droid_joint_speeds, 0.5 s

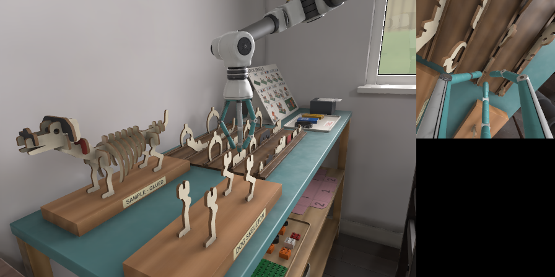R joints 78 72 -100 103 -99 70 62, 425 -351 66, 0 1 -100, -88 48 1, 23, tips 0 -18 199, 15 9 200, -16 9 199. Torso joints 456. Base. Camera 471 459 342, 6 -95 -29, -100 -4 -5

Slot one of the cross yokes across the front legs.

[-0.04, -0.02, -0.01, -0.03, -0.01, -0.04, -0.01, 0.87, 0.000, 0.000, 0.000, 0.000, 0.000, 0.000, 0.000, 0.000, 0.000, 0.000, 0.000, 0.000, 0.000]
